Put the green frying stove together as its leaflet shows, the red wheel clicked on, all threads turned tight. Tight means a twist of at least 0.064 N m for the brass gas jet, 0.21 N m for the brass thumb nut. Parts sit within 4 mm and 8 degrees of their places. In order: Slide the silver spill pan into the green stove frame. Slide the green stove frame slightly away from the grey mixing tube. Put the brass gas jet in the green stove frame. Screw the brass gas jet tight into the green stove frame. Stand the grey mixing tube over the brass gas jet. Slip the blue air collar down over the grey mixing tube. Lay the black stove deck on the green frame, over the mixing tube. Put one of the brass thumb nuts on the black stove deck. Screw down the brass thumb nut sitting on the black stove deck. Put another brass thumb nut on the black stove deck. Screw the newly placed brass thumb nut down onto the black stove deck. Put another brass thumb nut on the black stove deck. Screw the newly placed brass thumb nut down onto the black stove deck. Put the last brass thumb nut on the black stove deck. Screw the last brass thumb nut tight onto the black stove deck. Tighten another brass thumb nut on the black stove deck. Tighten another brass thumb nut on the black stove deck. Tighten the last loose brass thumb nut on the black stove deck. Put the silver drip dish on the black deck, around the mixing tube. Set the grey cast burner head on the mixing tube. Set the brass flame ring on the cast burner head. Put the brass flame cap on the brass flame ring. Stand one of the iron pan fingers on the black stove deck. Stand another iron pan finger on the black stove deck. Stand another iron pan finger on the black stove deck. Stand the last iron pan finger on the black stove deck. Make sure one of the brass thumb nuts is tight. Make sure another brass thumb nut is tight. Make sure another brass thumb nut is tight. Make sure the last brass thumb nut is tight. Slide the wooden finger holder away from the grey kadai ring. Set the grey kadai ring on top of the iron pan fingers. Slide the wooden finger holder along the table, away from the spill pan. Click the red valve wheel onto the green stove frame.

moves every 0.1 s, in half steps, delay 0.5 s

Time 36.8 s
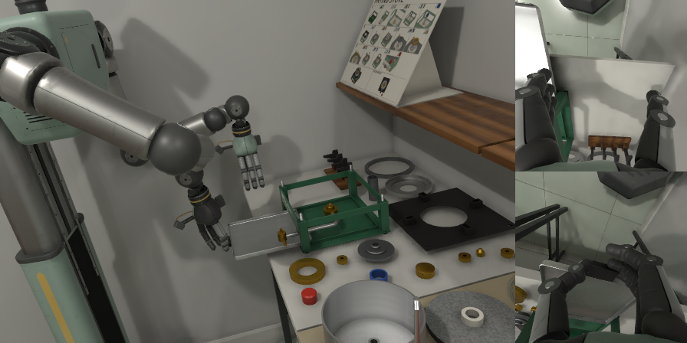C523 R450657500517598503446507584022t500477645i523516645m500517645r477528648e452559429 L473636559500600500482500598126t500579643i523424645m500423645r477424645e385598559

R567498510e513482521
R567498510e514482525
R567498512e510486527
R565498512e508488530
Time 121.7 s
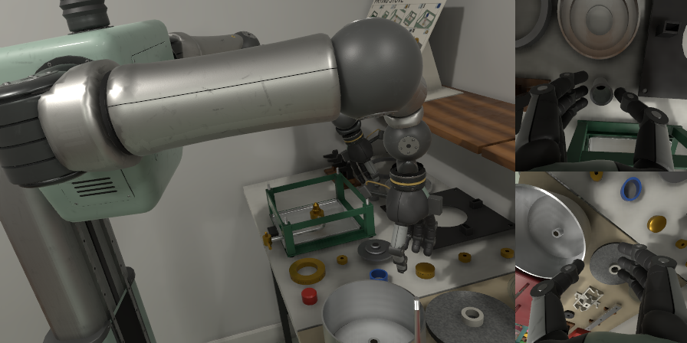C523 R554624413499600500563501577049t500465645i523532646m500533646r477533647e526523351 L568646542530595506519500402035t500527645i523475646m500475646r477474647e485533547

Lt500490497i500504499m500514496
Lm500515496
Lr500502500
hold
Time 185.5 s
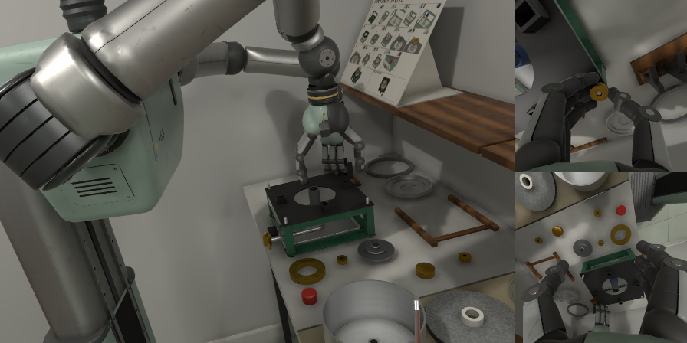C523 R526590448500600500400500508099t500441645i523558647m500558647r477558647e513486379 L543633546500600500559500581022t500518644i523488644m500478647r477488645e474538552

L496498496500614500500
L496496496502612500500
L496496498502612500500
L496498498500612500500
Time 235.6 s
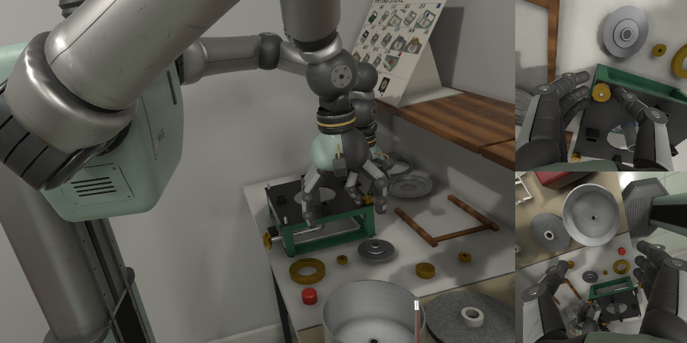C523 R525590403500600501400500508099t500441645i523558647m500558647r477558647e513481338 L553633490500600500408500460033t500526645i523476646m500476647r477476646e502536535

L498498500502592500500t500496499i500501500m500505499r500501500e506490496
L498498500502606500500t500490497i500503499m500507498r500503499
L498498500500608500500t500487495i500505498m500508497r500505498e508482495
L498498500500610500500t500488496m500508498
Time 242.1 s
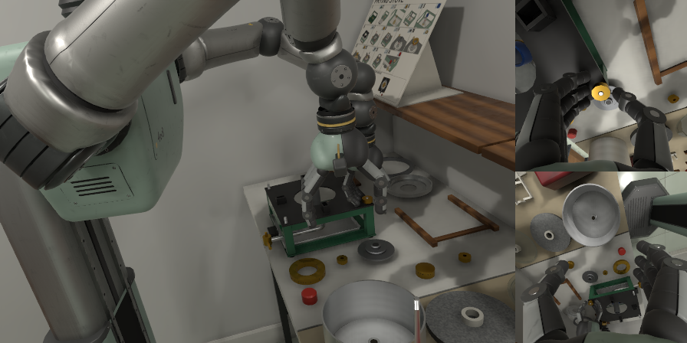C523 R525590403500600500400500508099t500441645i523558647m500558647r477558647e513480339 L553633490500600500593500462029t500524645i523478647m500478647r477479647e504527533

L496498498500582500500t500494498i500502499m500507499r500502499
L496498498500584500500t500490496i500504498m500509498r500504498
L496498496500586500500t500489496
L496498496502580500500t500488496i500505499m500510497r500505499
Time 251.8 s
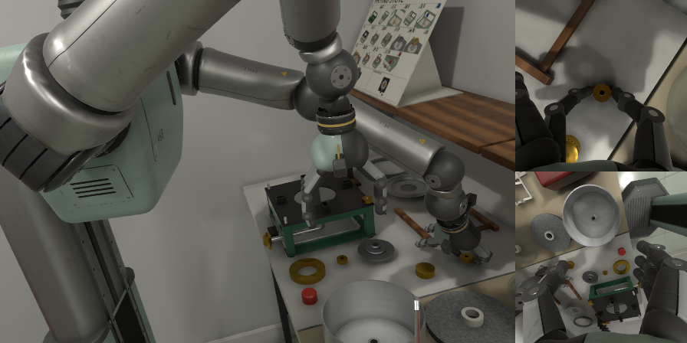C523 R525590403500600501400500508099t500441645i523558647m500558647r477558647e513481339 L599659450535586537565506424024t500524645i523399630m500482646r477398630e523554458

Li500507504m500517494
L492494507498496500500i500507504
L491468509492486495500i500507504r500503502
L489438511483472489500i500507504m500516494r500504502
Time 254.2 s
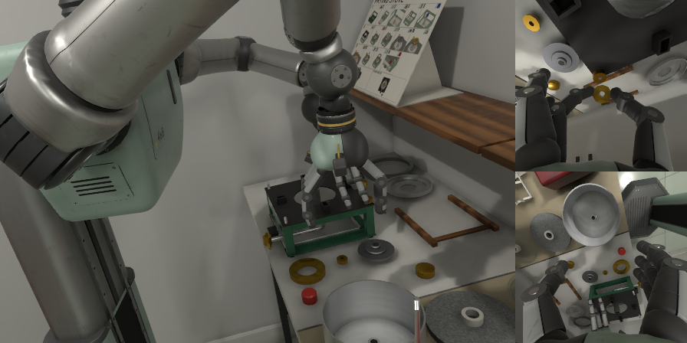C523 R525590403500600501400500508099t500441645i523558647m500558647r477558647e513480338 L544621494537593501518491598022t500522644i523422645m500483646r477420645e473533553

L420482562460432509500e363462487
L422484559459430511500e376466476
L424488559459430513500e392470469
L426492559461432515500t500490497m500515494e406476466
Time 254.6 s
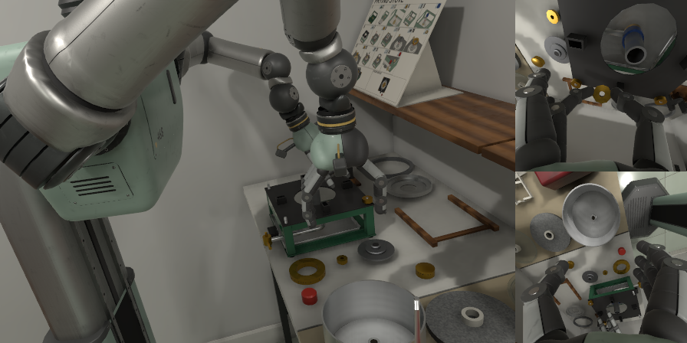C523 R525590403500600501400500508099t500441645i523558647m500558647r477558647e513481338 L526616508536593493465521591022t500522644i523422645m500483646r477420645e442523559

L430494555461434515500t500493498m500512496r500501500e421480465
L431500553459432517500t500496499m500508498e436490466
L437508548459434519500i500499499m500507498e450496473
L445516544461434521500e469504482
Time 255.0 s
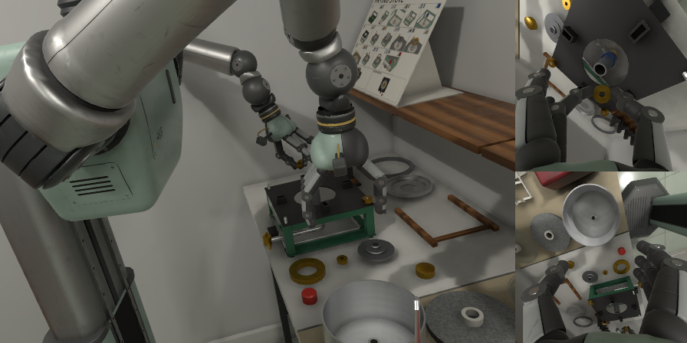C523 R525590403500600501400500508099t500441645i523558647m500558647r477558647e513481338 L508613521537592483423540551022t500522644i523422645m500483646r477420645e414515554

L454526535461436523500i500498499r500499499e485510493
L464534526463440523500t500494499m500509497e492520499
L475538518473454520500t500493498i500499500m500510496e506522506
L487534509483470513500t500492498i500501500m500512496r500501500
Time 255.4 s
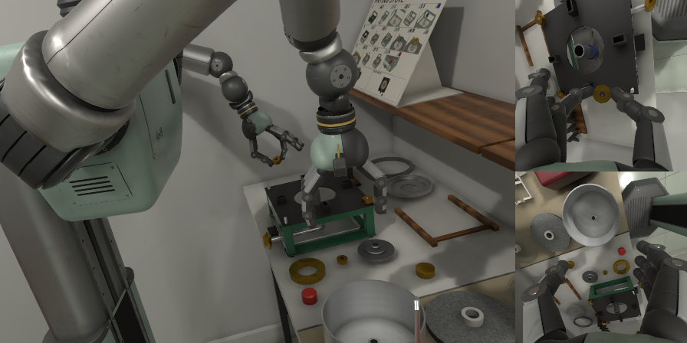C523 R525590403500600501400500508099t500441645i523558647m500558647r477558647e513481338 L495612532537590476408538500022t500523644i523422645m500483646r477421645e401512548

L494518502492484507500r500502501
L496504498t500496499m500506498r500501501
L498498496i500498499r500498500
Li500497499r500497499
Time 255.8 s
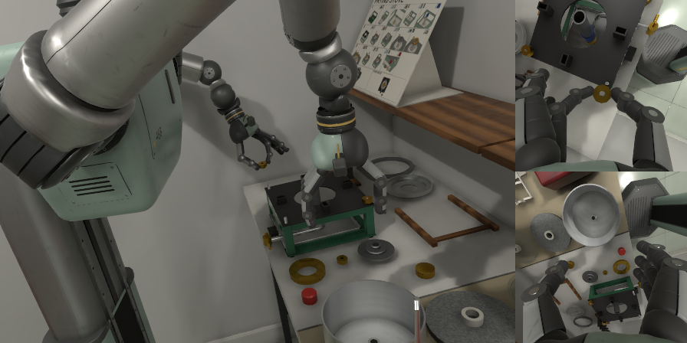C523 R525590403500600500400500508099t500441645i523558647m500558647r477558647e513481338 L484619541537587466418513444023t500523645i523420644m500482646r477421644e396516545

Li500496498r500496498
hold
L500498498
L500498496
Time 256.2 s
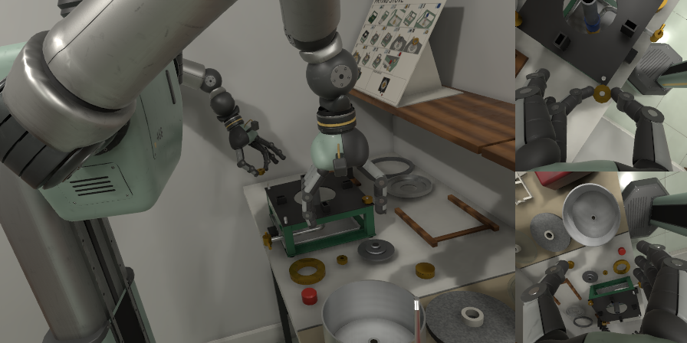C523 R525590403500600500400500508099t500441645i523558647m500558647r477558647e513481338 L483623541536586465424506435023t500523645i523421645m500483646r477422645e397517546

hold
hold
L507508487498500498500
L514520477
L516524475
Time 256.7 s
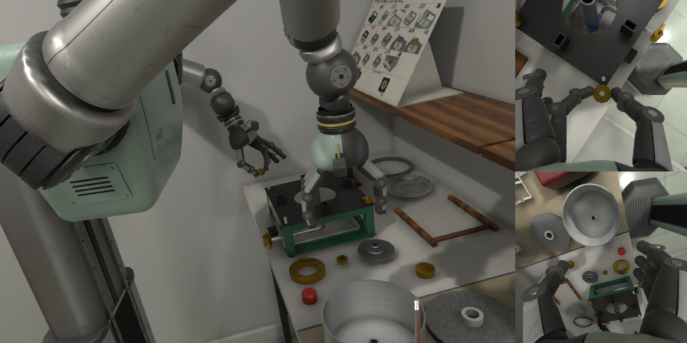C523 R525590403500600500400500508099t500441645i523558647m500558647r477558647e513481338 L483623541536587465424506435023t500523645i523418643m500482646r477417643e397517546

L512520477
L507510485
hold
hold
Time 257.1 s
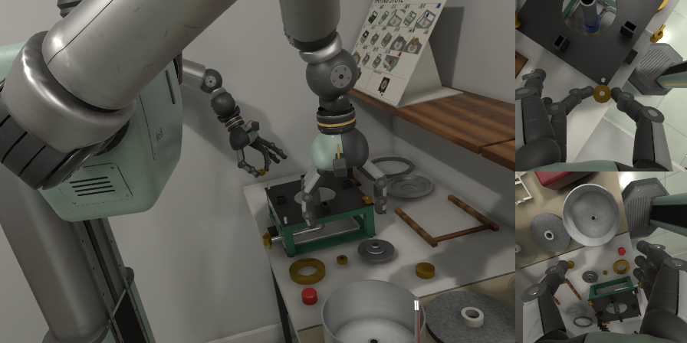C523 R525590403500600501400500508099t500441645i523558647m500558647r477558647e513481338 L485624539537586465424506435023t500523645i523417643m500482646r477417643e399518547

hold
hold
hold
L498500500
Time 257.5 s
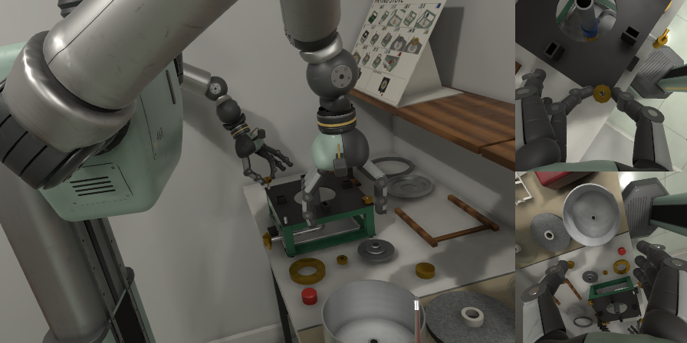C523 R525590403500600500400500508099t500441645i523558647m500558647r477558647e513481338 L487628536537586465424506435023t500523645i523417643m500482646r477417643e401520548

L498504498
L498506498
L498508498
L498508498
L498508498
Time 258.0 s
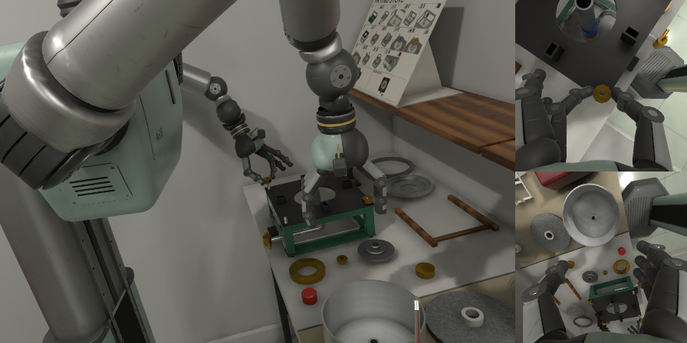C523 R525590403500600500400500508099t500441645i523558647m500558647r477558647e513481338 L487628536537586465424506435023t500523645i523417643m500482646r477417643e401520549

L498508498
L498508498
L498508498
hold
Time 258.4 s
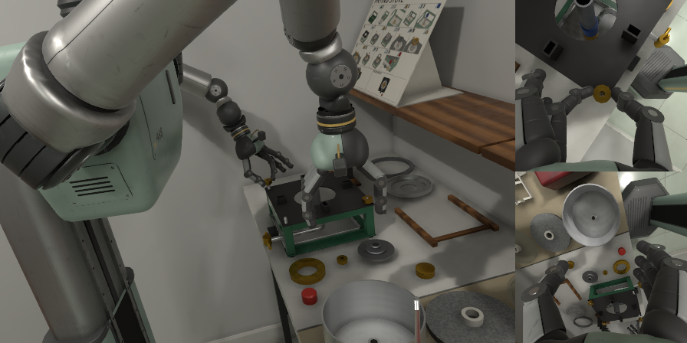C523 R525590403500600500400500508099t500441645i523558647m500558647r477558647e513481338 L487630536537586465424506435023t500523645i523417643m500482646r477417643e402521549

L498496498t500494498m500509497
Li500502501m500510497r500502501
Lt500493498i500503502r500503502
Li500504502r500504502
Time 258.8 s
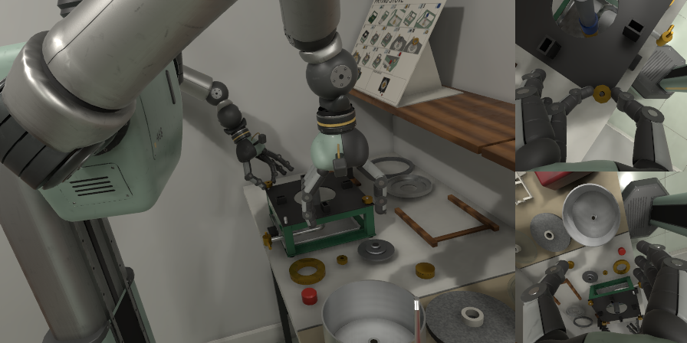C523 R525590403500600500400500508099t500441645i523558647m500558647r477558647e513481338 L487632536537586465424506435023t500523645i523417643m500482646r477417643e403521550

hold
hold
L498498496511500509500t500496499m500507498
L498498496521500521500i500499499r500499499
L498498496526500526500i500497499r500497499
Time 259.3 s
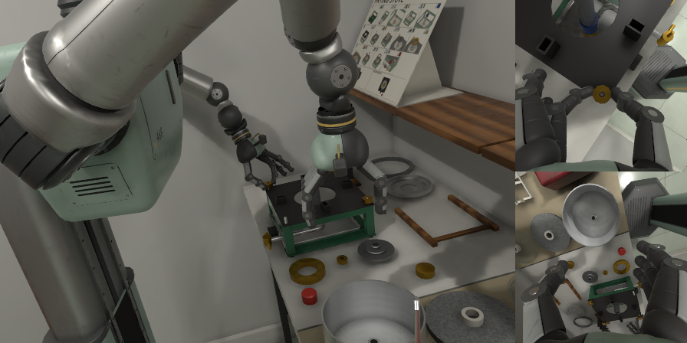C523 R525590403500600500400500508099t500441645i523558647m500558647r477558647e513481338 L487632536537586465424506435022t500522644i523420644m500482646r477420644e403521550

L498498494524500526500t500495499m500508498r500497498
L498500496524500524500i500498500m500510497r500499499
L498500496526500524500m500509497
L498500496526500526500i500501500m500510497
L498500496524500524500t500494498m500511496r500501501
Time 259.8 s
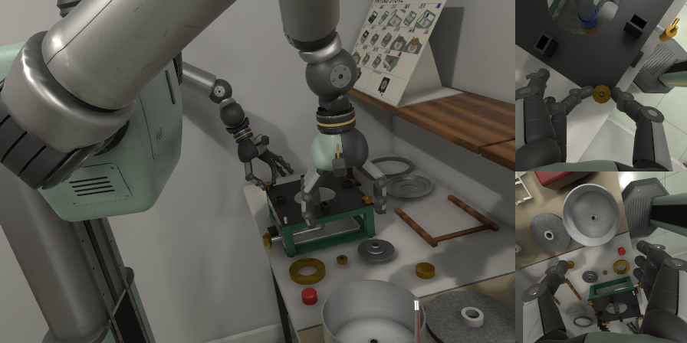C523 R525590403500600500400500508099t500441645i523558647m500558647r477558647e513481338 L487632536528592474424505436023t500522645i523421644m500482647r477421644e409520552

L496500498515500515500i500501500m500513496r500502501
Lt500493497i500502501m500513495
Lt500492497m500514495r500502501
Lt500491497i500503501
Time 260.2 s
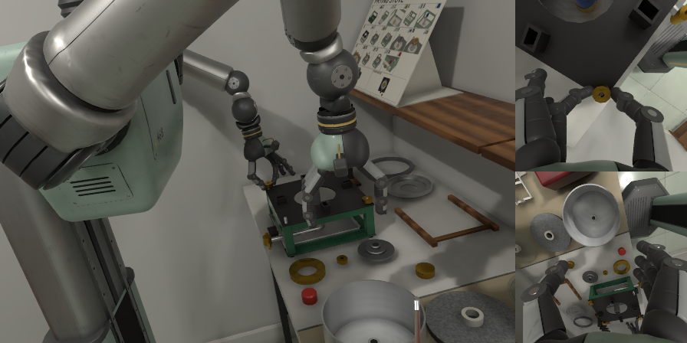C523 R525590403500600501400500508099t500441645i523558647m500558647r477558647e513481338 L488633535510599491423502436023t500522645i523418644m500481647r477419643e423521557

Lm500510497r500501501
Lt500500502m500505500r500501501
Lt500520506i500502501m500486505r500502501
Lt500541505i500503502m500458504r500504502
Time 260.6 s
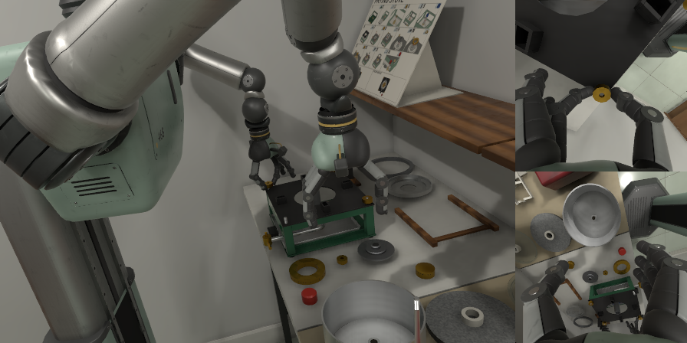C523 R525590403500600500400500508099t500441645i523558647m500558647r477558647e513481338 L488633535501600500423501436022t500522645i523420644m500482646r477421644e429522558

Lt500550499m500455502
Lt500540496m500463499r500503501
Lt500524494m500478495
Lt500509497i500501500m500486495
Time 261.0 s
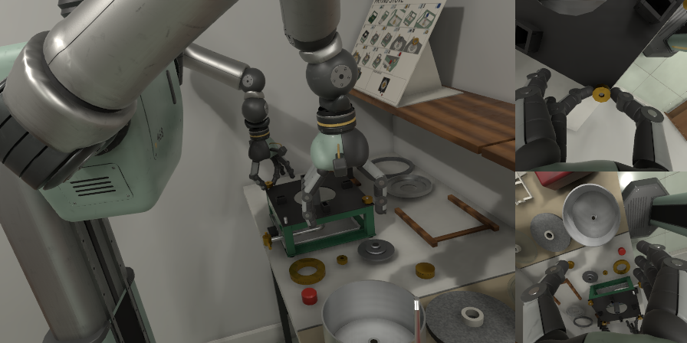C523 R525590403500600501400500508099t500441645i523558647m500558647r477558647e513481338 L488633535501600500423501437023t500522645i523423645m500482647r477422645e429522558

Lt500505498
Lt500502498i500497498m500497498r500498498
Li500503501m500508503r500505502
Lt500488505i500508503m500508503r500508503
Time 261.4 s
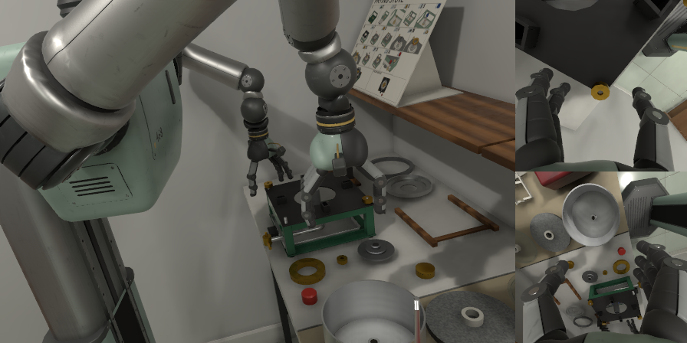C523 R525590403500600500400500508099t500441645i523558647m500558647r477558647e513481338 L487633536500600500423500436112t500568648i523425647m500438651r477426647e429522558

Lt500488505i500508503m500508503r500508503
Lt500488504i500508502m500509502r500508502
Lt500493502i500509502m500509502r500509502
Lt500496501i500509502m500509502r500509502
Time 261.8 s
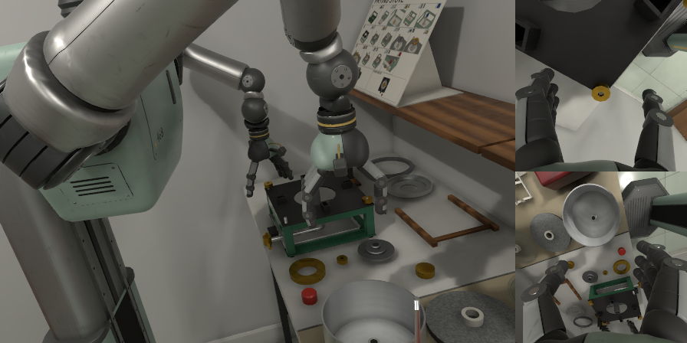C523 R525590403500600501400500508099t500441645i523558647m500558647r477558647e513481338 L487633535500600500423500436126t500574646i523425646m500428647r477426646e429522558

Lt500495501i500509502m500509502r500509502
Li500509502m500509502r500509502
Li500509501m500509501r500509501
Lt500496500i500509501m500508500r500509501
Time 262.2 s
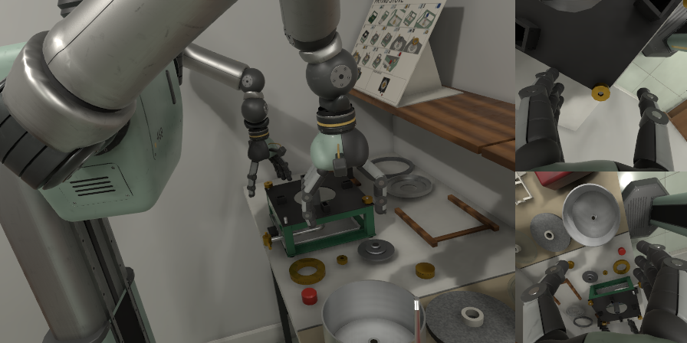C523 R525590403500600500400500508099t500441645i523558647m500558647r477558647e513481338 L487633535500600500423500436106t500563650i523434649m500439650r477435649e429522558

Lt500496500i500509501m500505500r500509501
Lt500496501i500509501m500505500r500509501
Lt500509495i500485495m500481495r500484495
Lt500508494i500486494m500481494r500482494
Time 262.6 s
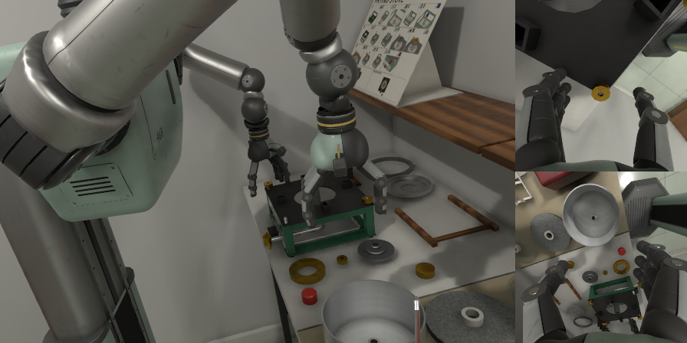C523 R525590403500600500400500508099t500441645i523558647m500558647r477558647e513481338 L487633535500600500423500436092t500559650i523444651m500449653r477445652e429522558

Lt500504494i500489494m500486494r500486494
Lt500497497i500501497m500499497r500499497
Lt500492499i500507500m500507499r500507499
Lt500489499i500510500m500510499r500510499
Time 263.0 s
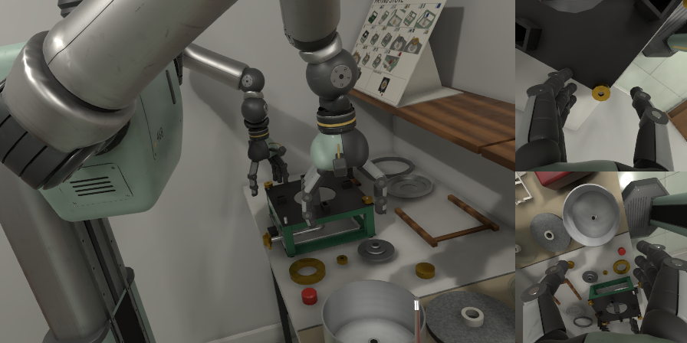C523 R525590403500600501400500508099t500441645i523558647m500558647r477558647e513481338 L487633535501600500423501436082t500555651i523451652m500455653r477455653e428522558

Lt500489500i500511500m500511500r500511500
Lt500493500i500511500m500511500r500512500
Lt500496500i500511500m500511500r500512500
Lt500496500i500511500m500512500r500512500
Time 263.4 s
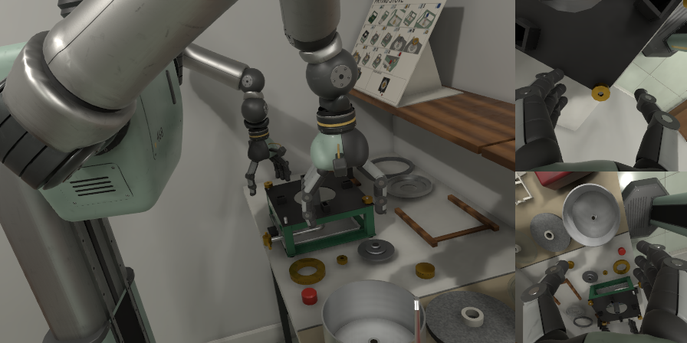C523 R525590403500600500400500508099t500441645i523558647m500558647r477558647e513481338 L487633535500600500423500436100t500559646i523441646m500441647r477441647e429522558

Lt500495500i500512500m500512500r500512500
Lt500493500i500512500m500512500r500512500
Lt500492500i500512500m500512500r500512500
Lt500491500i500505500m500505500r500505500
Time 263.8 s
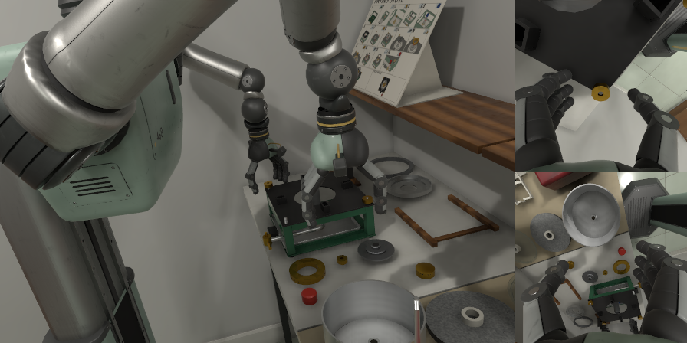C523 R525590403500600500400500508099t500441645i523558647m500558647r477558647e513481338 L487633535500600500423500436078t500549645i523453647m500453647r477454647e429522558

Lt500490500i500505500m500505500r500505500
Lt500489500i500504500m500503500
Lt500498500i500501500m500501500r500501500
Lt500496499i500504500m500504500r500504500
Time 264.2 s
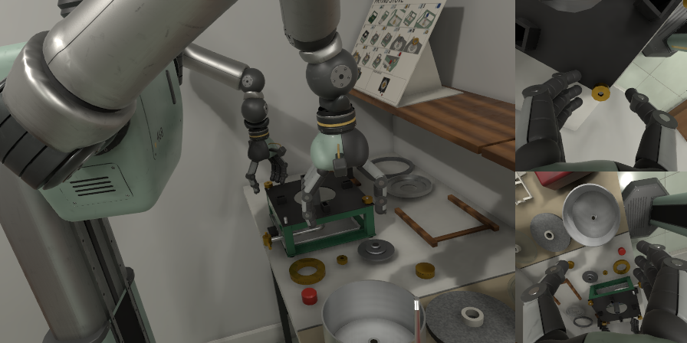C523 R525590403500600500400500508099t500441645i523558647m500558647r477558647e513481338 L487633535500600500423500436059t500544645i523466647m500467647r477468647e429522558

Li500501500m500501500r500501500
Lt500494500
Lt500495500
Lt500499500i500501500m500501500
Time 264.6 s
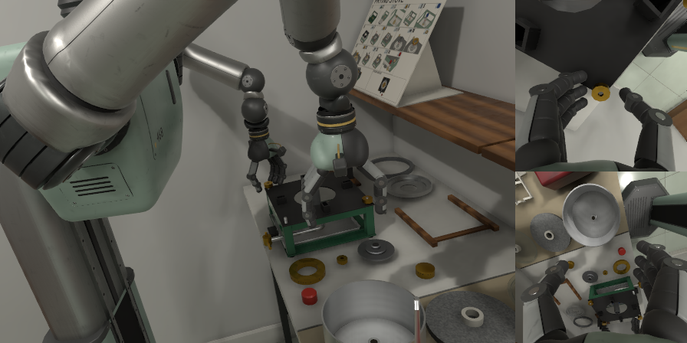C523 R525590403500600500400500508099t500441645i523558647m500558647r477558647e513481338 L487633535500600500423500436043t500534645i523473647m500473647r477473647e429522558

Lt500495498i500503499m500503499r500502499
Lt500498500i500501500m500501500r500499500
Li500499500m500499500
Li500499500r500499500
Li500499500m500499500
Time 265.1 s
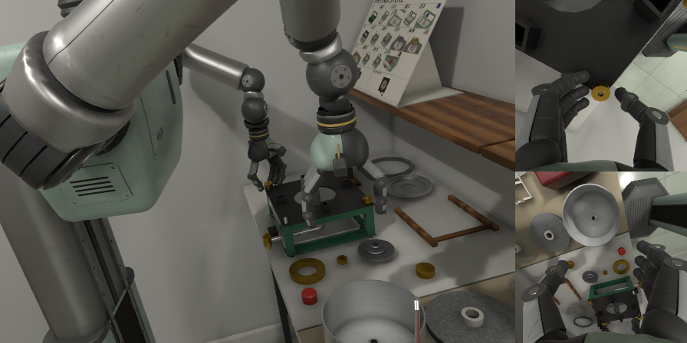C523 R525590403500600500400500508099t500441645i523558647m500558647r477558647e513481338 L487633535500600500423500436034t500527644i523476646m500476646r477475646e429522558

Lt500499500i500502500m500502500r500501500
L498498496500502500500t500495500i500505500m500505500r500505500
L496498496500504500500m500505500r500508500
L496498496500506500500t500495500i500505500m500505500r500504500
L496498496500506500500t500495500i500505500m500499500r500504500
L496498496500510500500t500495500i500505500m500499500r500504500
L496498496500520500500t500495500
L496498498500558500500t500498499i500500499m500504499r500501500
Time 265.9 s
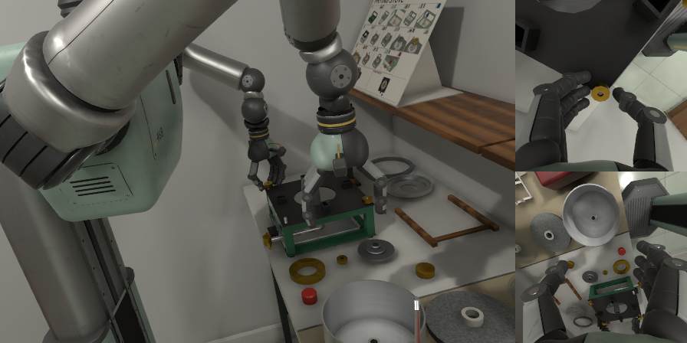C523 R525590403500600500400500508099t500441645i523558647m500558647r477558647e513481338 L487633535500600500422500437029t500524645i523478646m500478647r477478646e429522558

L498498500500596500500t500494497i500502499m500507498r500501499e502504502
L498498500500612500500t500490495i500504498m500510497r500503498
L498498500500616500500m500509498
L500498500502616500500t500490497i500504499m500510498r500504499
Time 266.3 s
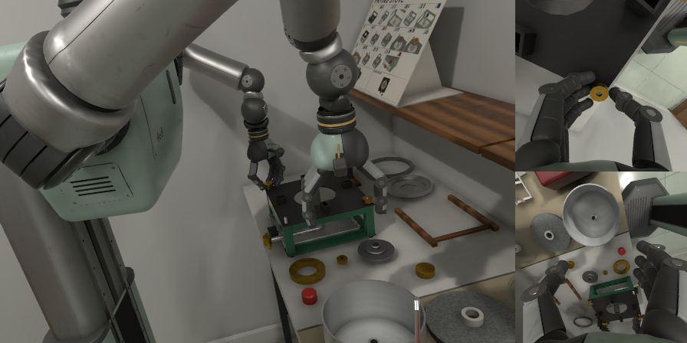C523 R525590403500600500400500508099t500441645i523558647m500558647r477558647e513481338 L487633535500600500416500445026t500520645i523483646m500476647r477483646e429521558

L500498500502616498500
L502498500500616498500e502502500
L502498498500616500500i500501500m500510498
L502498498500618500500t500490496i500501500m500511497r500501500
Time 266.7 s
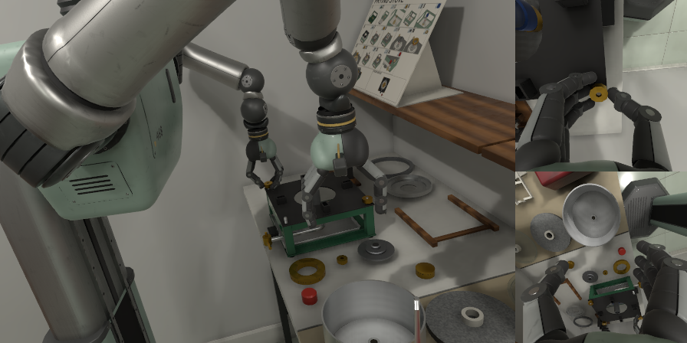C523 R525590403500600500400500508099t500441645i523558647m500558647r477558647e513480338 L487633535500600500400500509023t500517644i523486645m500477647r477485645e428521558

L502498496500618500500
L502498496502616500500e506502502
L500498494502616500500
L500498494500616500500
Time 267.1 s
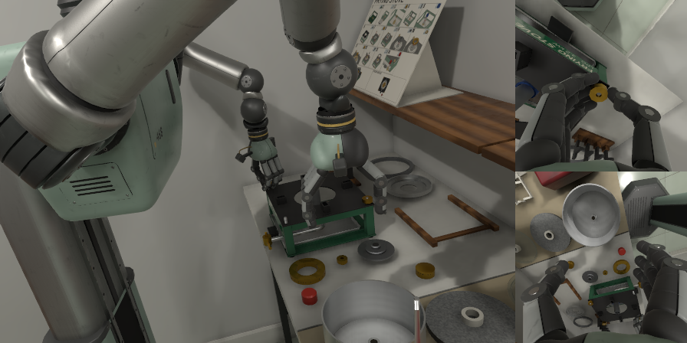C523 R525590403500600500400500508099t500441645i523558647m500558647r477558647e513481338 L487633536500600500453500588022t500517644i523488644m500477647r477488644e429520558

L500500494500616500500
L497498492500616500500e506502502
L497498492500616500500e504506500
L497500492500616500500m500510497
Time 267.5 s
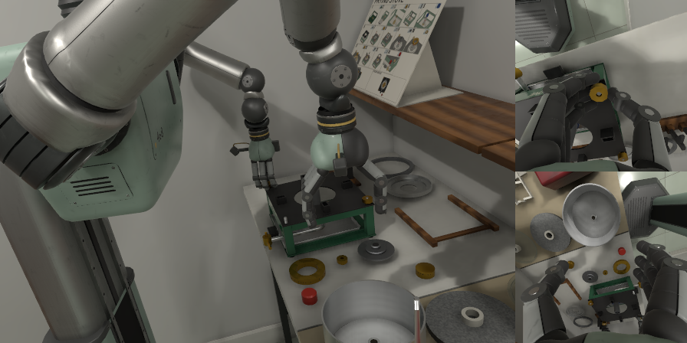C523 R525590403500600500400500508099t500441645i523558647m500558647r477558647e513481338 L487633536500600500528500596022t500517644i523489644m500478647r477488644e430520558

L495498492500616500500t500491497
L495498492500616500500
L494498494502616500500
L494498494502616500500e500500502
